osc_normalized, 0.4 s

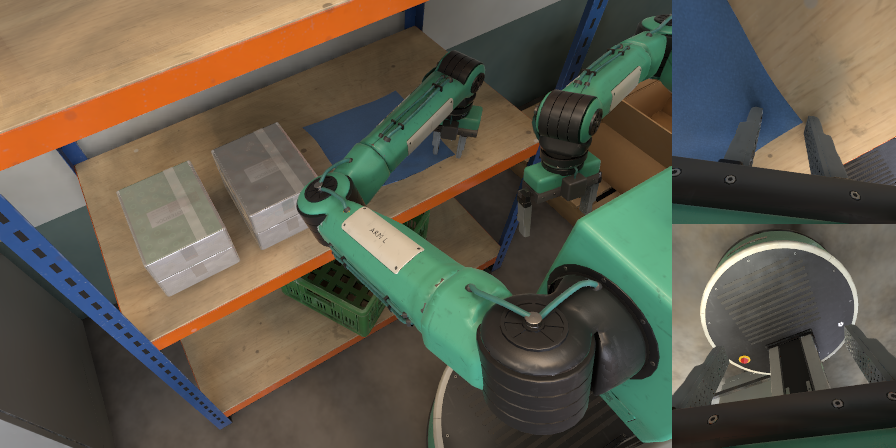R 283 -69 688, -25 -1 -97, -20 -98 7, 110. L 576 -64 612, 2 -2 -100, -73 -68 0, 40. Camera 5 480 1412, 54 -23 -81, -49 -87 -7

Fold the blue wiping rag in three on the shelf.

[0.000, 0.000, 0.000, 0.000, 0.000, 0.000, -1.00, 0.021, 0.016, -0.002, -0.007, -0.005, 0.000, 0.64]
